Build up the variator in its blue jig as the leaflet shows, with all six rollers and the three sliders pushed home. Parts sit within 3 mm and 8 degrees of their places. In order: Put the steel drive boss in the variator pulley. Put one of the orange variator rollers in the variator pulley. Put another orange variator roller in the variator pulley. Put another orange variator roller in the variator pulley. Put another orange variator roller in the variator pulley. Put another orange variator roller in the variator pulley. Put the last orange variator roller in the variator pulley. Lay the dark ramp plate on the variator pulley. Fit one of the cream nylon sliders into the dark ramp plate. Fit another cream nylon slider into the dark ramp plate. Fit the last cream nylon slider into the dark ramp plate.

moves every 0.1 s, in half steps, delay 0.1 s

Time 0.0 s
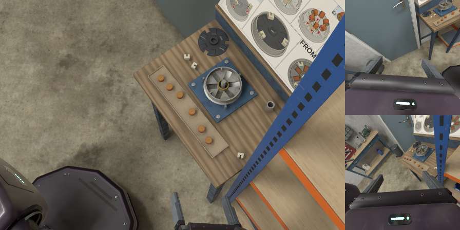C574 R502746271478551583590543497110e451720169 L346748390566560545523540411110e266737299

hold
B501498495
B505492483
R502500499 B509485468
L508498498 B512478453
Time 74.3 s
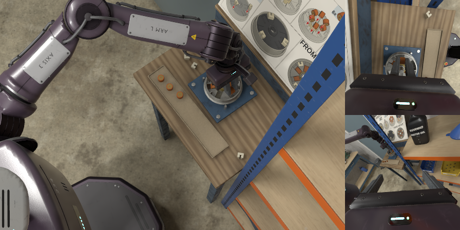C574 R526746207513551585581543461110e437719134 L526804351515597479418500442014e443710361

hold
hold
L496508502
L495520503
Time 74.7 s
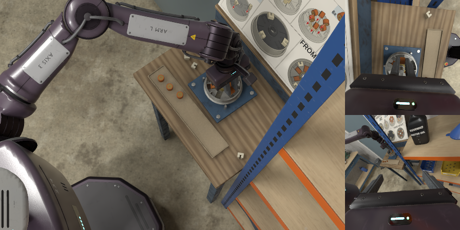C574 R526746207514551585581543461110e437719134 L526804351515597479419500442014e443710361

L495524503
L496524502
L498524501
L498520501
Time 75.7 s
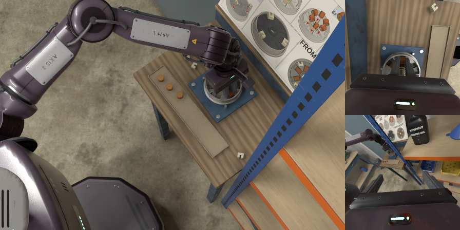C574 R526746207513551585581543461110e437719134 L526812352515597479419500442014e444714361

L497498499500500500510
L496498500500500500504
hold
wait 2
L498500501
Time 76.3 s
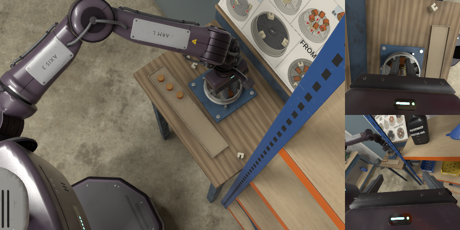C574 R526746207513551585581543461110e437719134 L526812351515597479419500442018e444714361

hold
hold
hold
L498490501
L498482501
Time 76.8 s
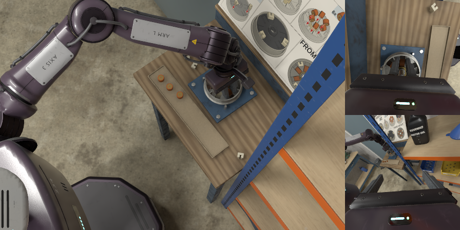C574 R526746207514551585581543461110e437719134 L526812351515597479419500442018e444714361

L497474499
L494468501499498498500
L488452502497494495500
L476446502493490492511
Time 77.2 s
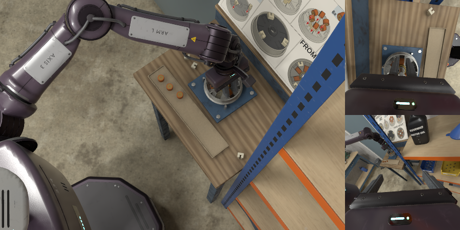C574 R526746207513551585581543461110e437719134 L526807351515597479419500441018e443711362

L462468501491482487500
L451496502488476482500
L447510504484474479500
L449514503484474479500
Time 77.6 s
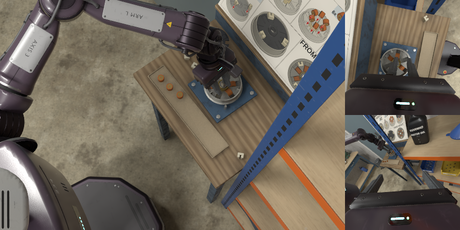C574 R526746207513551585581543461110e437720134 L519800351528593476428504431029e427710373

L448516501484474479500
L448516501484472479500
L449514503486472478500
L447514504486474478500
